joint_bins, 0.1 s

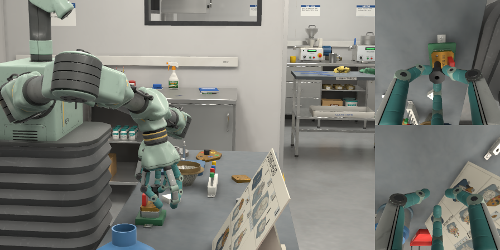R joints 116 52 -126 130 -123 79 -125, 426 -260 150, 21 -2 -98, 98 -1 21, 35, tips 0 -26 147, 22 13 147, -22 13 146. L joints 66 11 -74 121 134 -148 -169, 351 1 103, 1 3 -100, -89 -46 -3, 24, tips 0 19 145, 17 -10 145, -18 -11 146. Torso joints 415. Base. Camera 598 -1618 600, -9 98 -19, 100 9 0

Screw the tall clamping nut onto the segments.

128 128 128 128 128 128 128 63 128 128 128 128 128 128 128 128 128 128 128 128 127 127 129 131 18 129 134 131 138 123 133 117 122 135 128 128 128 128
